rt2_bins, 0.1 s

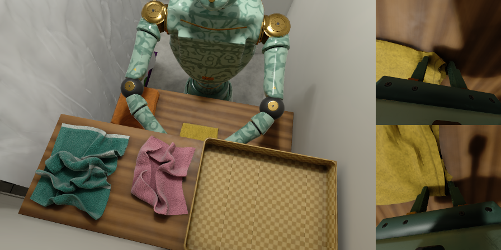R 556 -79 18, -9 11 -99, 100 1 -9, 44. L 554 71 18, -9 -5 -99, 100 0 -9, 44. Base. Camera 843 47 1202, -36 -9 -93, -17 99 -3

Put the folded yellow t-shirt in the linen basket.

0 127 128 128 129 130 128 168 127 128 128 127 129 128 169 128 128 128
